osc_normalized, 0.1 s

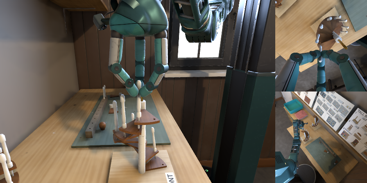R 461 493 258, 1 -1 -100, -91 -42 -1, 1, tips 0 -10 152, 6 4 152, -8 5 152. Base. Camera 473 779 337, -3 -96 -28, -100 3 -1

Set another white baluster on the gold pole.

[0.000, -0.003, -0.003, 0.000, 0.000, 0.000, 1.00, 0.000, 0.000, 0.000, 0.000, 0.000, 0.000, 0.000, 0.000, 0.000, 0.000, 0.000, 0.000]
